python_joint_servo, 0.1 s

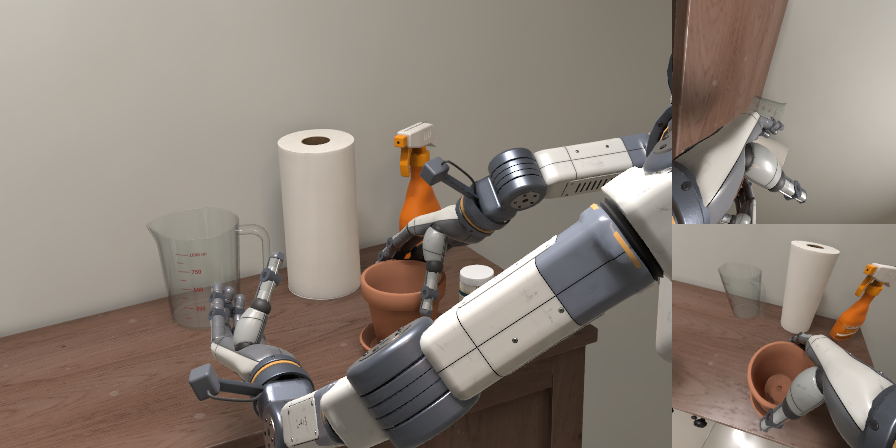R joints -6 55 -18 119 11 -62 102, 432 -280 893, 34 32 -88, 66 -75 -2, 96, tips 15 -14 122, 22 120 115, 3 113 123, -12 108 121, -28 106 101. L joints 54 20 -99 57 61 44 155, 550 -50 1003, 17 -76 62, -77 29 56, 96, tips 15 10 124, 21 -102 125, 4 -103 125, -12 -104 122, -28 -102 103. Torso joints 640. Camera 58 988 1534, 32 -87 -38, -94 -32 -5
right.servo_j([-0.105, 0.962, -0.307, 2.083, 0.192, -1.087, 1.782])
right.gripper.move(0.096)
right.move_thumb(0.015, -0.014, 0.122)
right.move_index(0.022, 0.120, 0.115)
right.move_middle(0.003, 0.113, 0.123)
right.move_ring(-0.012, 0.108, 0.121)
right.move_little(-0.028, 0.106, 0.101)
left.servo_j([0.950, 0.350, -1.730, 0.997, 1.057, 0.775, 2.699])
left.gripper.move(0.096)
left.move_thumb(0.015, 0.010, 0.124)
left.move_index(0.021, -0.102, 0.125)
left.move_middle(0.004, -0.103, 0.125)
left.move_ring(-0.012, -0.104, 0.122)
left.move_little(-0.028, -0.102, 0.103)
torso.move(0.640)

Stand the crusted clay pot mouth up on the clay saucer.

right.servo_j([-0.107, 0.960, -0.307, 2.083, 0.187, -1.087, 1.783])
right.move_thumb(0.016, -0.035, 0.109)
right.move_index(0.021, 0.131, 0.105)
right.move_middle(0.004, 0.128, 0.110)
right.move_ring(-0.012, 0.122, 0.111)
right.move_little(-0.030, 0.122, 0.087)
left.move_index(0.021, -0.103, 0.126)
left.move_ring(-0.012, -0.104, 0.121)
